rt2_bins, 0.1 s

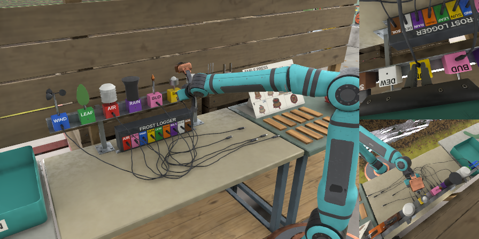R 774 223 230, 82 -5 -57, 6 100 0, 11. Camera -346 925 768, 76 -47 -44, -54 -84 -4

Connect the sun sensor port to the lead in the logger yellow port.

0 130 128 128 128 128 128 255
